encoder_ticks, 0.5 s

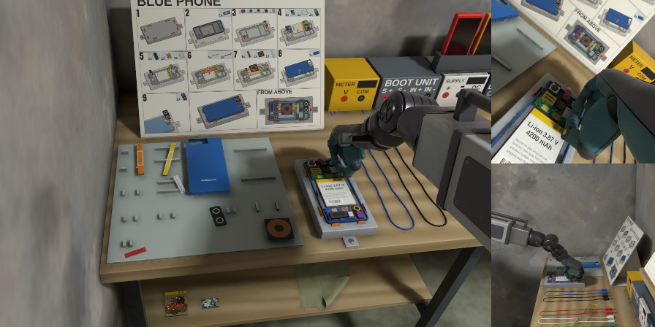R joints 70 74 63 13 -39 -13, 309 -571 31, 6 5 -100, 47 -88 -1, 0, tips 18 37 103, 19 57 103, 6 36 86, -9 31 77, -18 32 69. Torso joints 681. Base. Camera 356 107 588, 15 -74 -65, -97 -25 6
2840,2891,63,2193,1603,1897,0,18,37,103,19,57,103,6,36,86,-9,31,77,-18,32,69,681,0,0,2048

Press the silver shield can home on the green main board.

2840,2884,65,2196,1608,1895,0,18,37,104,19,58,104,6,35,86,-9,31,78,-18,32,71,680,0,0,2048
